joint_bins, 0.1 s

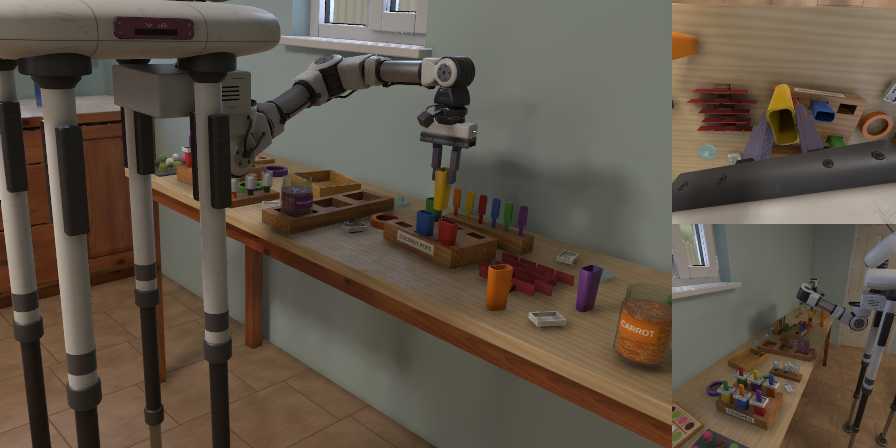R joints -14 112 80 101 66 95 75, 601 -310 1079, 0 1 -100, -26 97 1, 27. Torso joints 638. Base. Camera -494 -1172 1407, 64 70 -31, 75 -66 4

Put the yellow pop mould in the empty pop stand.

119 129 127 131 127 126 117 50 128 128 128 128
